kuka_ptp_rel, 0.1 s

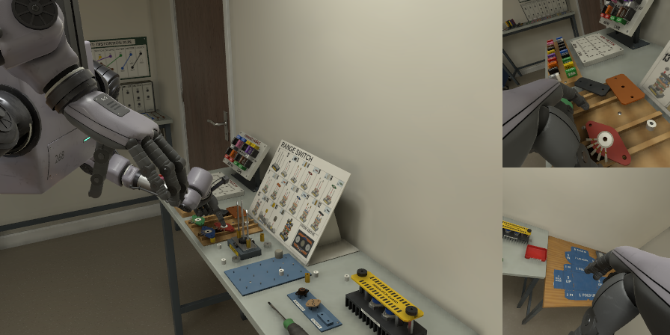R joints 33 99 135 -87 80 -135, 325 -310 514, 0 0 -100, 100 0 0, 96, tips 15 -12 123, 26 105 124, 5 106 125, -16 106 122, -40 102 103. L joints -32 36 107 -7 -85 148, 246 564 54, 34 16 -93, 53 -85 5, 60, tips 15 4 124, 25 -97 125, 5 -43 74, -11 -40 66, -27 -38 59. Torso joints 683. Base. Camera 554 -887 752, -12 94 -33, 99 11 -4

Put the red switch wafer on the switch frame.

R: PTP_REL {A1 -0.14, A2 0.21, A3 0.06, A4 0.06, A5 -0.28, A6 0.08}
L: PTP_REL {A1 1.11, A2 -0.63, A3 -0.43, A4 0.11, A5 -1.90, A6 0.96}
